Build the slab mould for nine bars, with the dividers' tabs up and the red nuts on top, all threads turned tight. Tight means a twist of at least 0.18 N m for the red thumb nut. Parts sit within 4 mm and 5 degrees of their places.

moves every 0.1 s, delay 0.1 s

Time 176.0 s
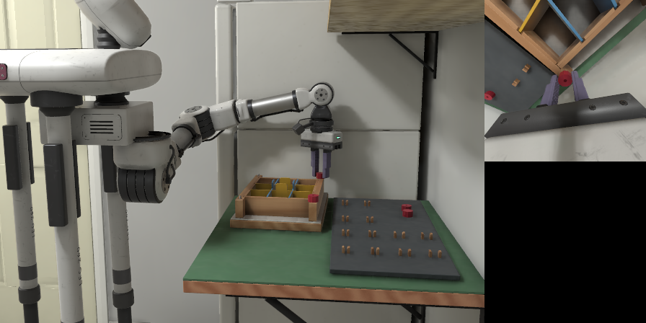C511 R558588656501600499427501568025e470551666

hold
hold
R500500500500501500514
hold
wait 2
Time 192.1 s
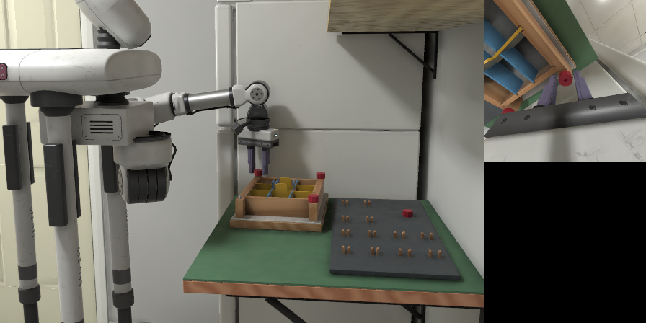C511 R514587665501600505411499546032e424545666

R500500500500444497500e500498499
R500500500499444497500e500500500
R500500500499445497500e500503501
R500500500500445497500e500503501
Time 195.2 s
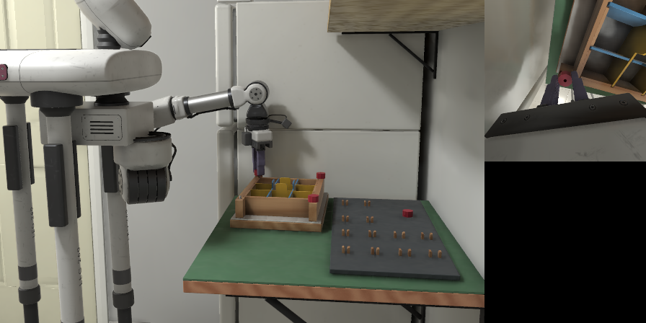C511 R514587665503600503510503401024e424550667

R500498500503556504500
R499498500503556504500e502495499
R499498500502556503500e500494498
R500498500502556503500e500497499
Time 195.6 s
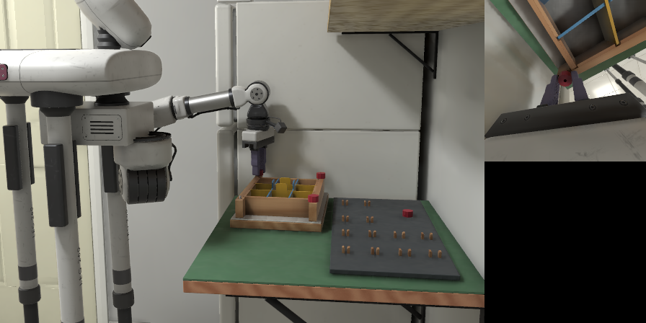C511 R514587665502600503433504426024e424548667

R500499500502556503500e501496499
R500499500502556503500
R500499500501556503500e501496499
R500499500501556504500e501496499
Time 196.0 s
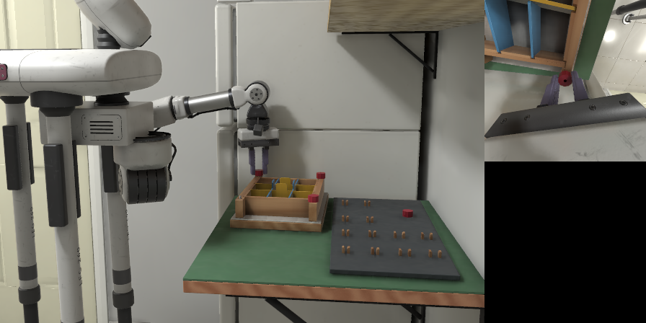C511 R514587665502600505401502490024e424549667

R500498500501555504500e503501501
R500499500501556504500e502496499
R500499500501556505500
R499499500502556505500
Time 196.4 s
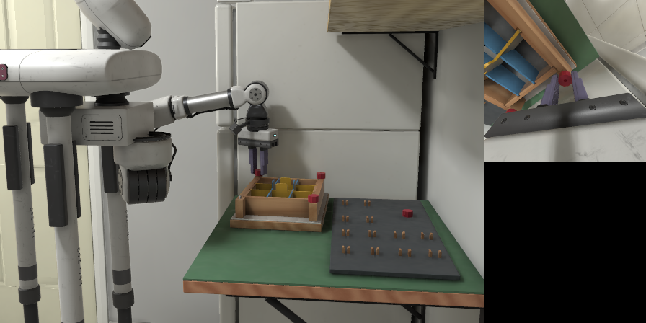C511 R514587665503600504433499574024e424549667

R499499500502552505510e505506503
R499499500502532504508e503494499
R500499500502512503500
hold
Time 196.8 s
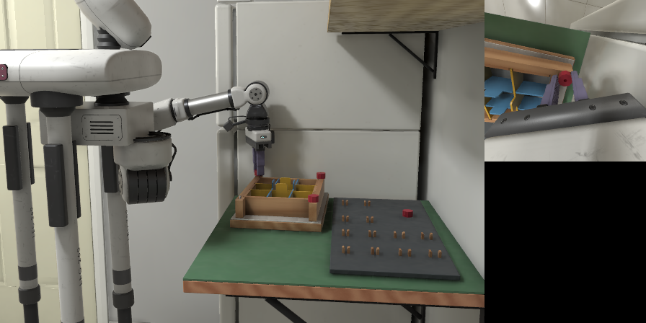C511 R514587665502600504477497597032e425551668

R500499500501500501500
R499500500
R499500500500496500500
R500500500500476499500
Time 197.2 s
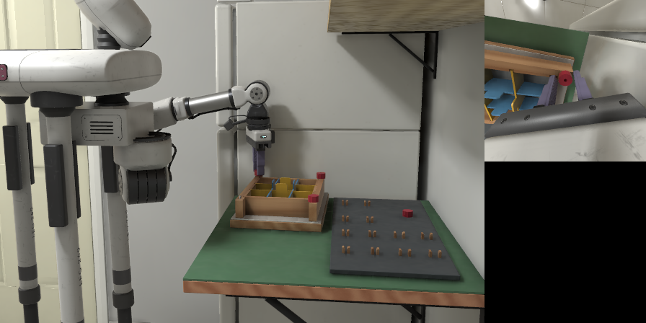C511 R514587665502600505475496597032e425550668

R500500500500456498500
R500500500500446497500
R500500500500444497500
R500500500499444497500e499494498
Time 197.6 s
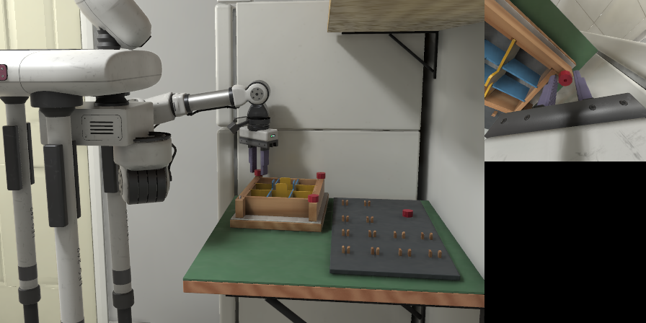C511 R514587665501600505417498555032e424544665

R500500500499445497500e500503501
R500500500499445497500e500502501
R500500500500444497500e500500500
R500500500500444497500e499498499
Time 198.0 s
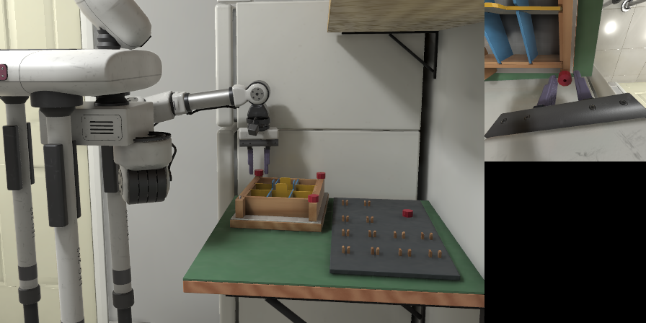C511 R514587665501600505403502475032e424544666

R500500500500444497500e500500500
R500499500500444497500e500502501
R500500500499444497500e500502501
R500500500499444497500e500501500
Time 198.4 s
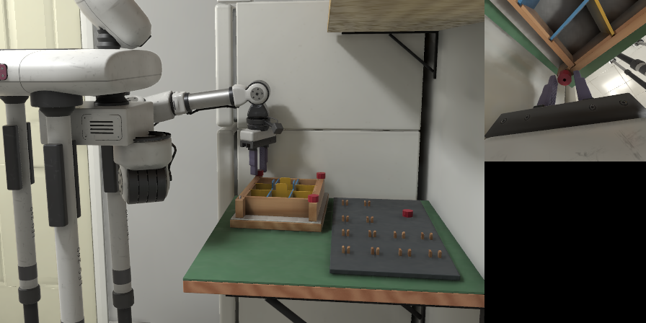C511 R514587665501600505445505417032e424544666

R500500500500444497500e500501500
R500500500500445497500e499500500
R500500500500445497500e500500500
R500500500500444497500e498498499
